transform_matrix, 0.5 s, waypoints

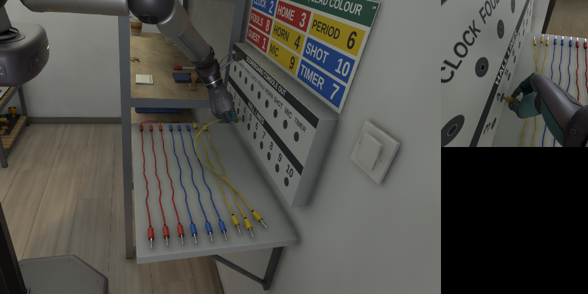R 705 118 152, 57 33 -75, 0 -92 -40, 0, tips 14 38 124, 15 61 125, 7 45 63, -10 43 56, -22 41 51. Base. Camera 350 -807 607, 28 81 -51, 96 -25 13
matrix: 0.823 -0.002 0.568 0.705 -0.231 -0.915 0.331 0.118 0.519 -0.403 -0.754 0.152; gripper: 0.000; thumb: 0.014 0.038 0.124; index: 0.015 0.061 0.125; middle: 0.007 0.045 0.063; ring: -0.010 0.043 0.056; little: -0.022 0.041 0.051
base: 0.000 0.000 0.000

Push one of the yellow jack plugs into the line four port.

matrix: 0.824 -0.002 0.567 0.716 -0.230 -0.915 0.331 0.118 0.518 -0.403 -0.754 0.153; thumb: 0.019 0.068 0.108; index: 0.022 0.029 0.109; little: -0.021 0.041 0.051
